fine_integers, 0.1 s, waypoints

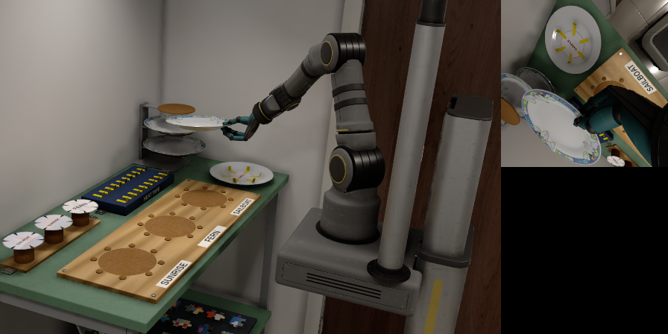R 493 -292 196, 100 -4 -8, -8 0 -100, 0, tips 13 33 104, 17 44 105, 2 44 105. Base. Camera -153 1400 731, 30 -89 -34, -94 -34 8
49302,-29210,19572,-12527,12968,-11962,0,1345,3322,10429,1747,4387,10474,244,4372,10518,0,0,0

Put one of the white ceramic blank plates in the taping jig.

48873,-21689,17564,-13283,11746,-10848,0,1689,6326,8755,1573,2601,9519,422,3304,9930,6,-11,8
